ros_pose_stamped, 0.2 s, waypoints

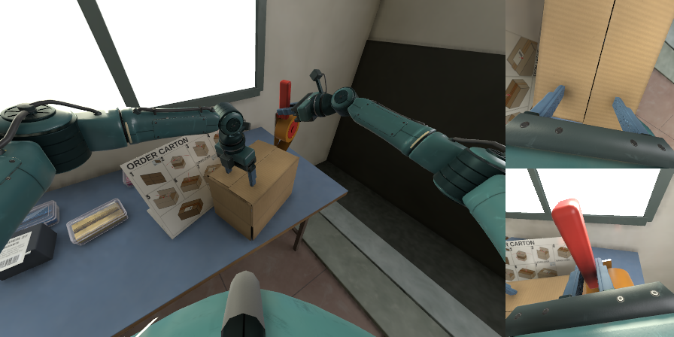R 728 -132 354, 65 67 -36, 75 -64 16, 22. L 539 22 219, 11 -10 -99, -63 -78 0, 89. Base. Head -2 41. Camera 113 -3 617, 75 -3 -66, -3 -100 0
right_pose: {position: {x: 0.7284, y: -0.1319, z: 0.3537}, orientation: {x: -0.731, y: -0.385, z: -0.536, w: 0.175}}
right_gripper: {position: 0.0218}
left_pose: {position: {x: 0.5389, y: 0.0222, z: 0.2189}, orientation: {x: 0.940, y: -0.332, z: 0.071, w: 0.027}}
left_gripper: {position: 0.0892}
base: {forward: 0.0000, left: 0.0000, turn_left: 0.000}
head: {pan: -0.035, tilt: 0.715}

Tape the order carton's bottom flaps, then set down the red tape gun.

right_pose: {position: {x: 0.7248, y: -0.1278, z: 0.3546}, orientation: {x: -0.732, y: -0.383, z: -0.533, w: 0.183}}
right_gripper: {position: 0.0000}
left_pose: {position: {x: 0.5389, y: 0.0231, z: 0.2136}, orientation: {x: 0.940, y: -0.332, z: 0.070, w: 0.028}}
left_gripper: {position: 0.0900}
